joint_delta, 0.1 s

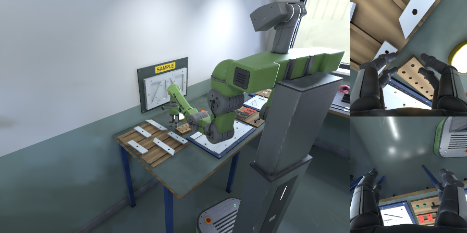R joints 80 -20 92 41 118 150 -52, 150 -601 129, 0 0 -100, 0 100 0, 126, tips 18 -74 147, 18 74 147, -18 74 147, -18 -74 147. L joints -2 3 61 45 126 140 -88, 557 181 69, 0 0 -100, 81 -58 0, 48, tips 18 32 147, 18 -32 146, -18 -32 147, -18 32 146. Torso joints 681. Base. Camera -451 717 809, 76 -41 -51, -47 -88 0

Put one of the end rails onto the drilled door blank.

Ri500500500 L558552481446526462374499i500500500m500500500r500500500 B500500500
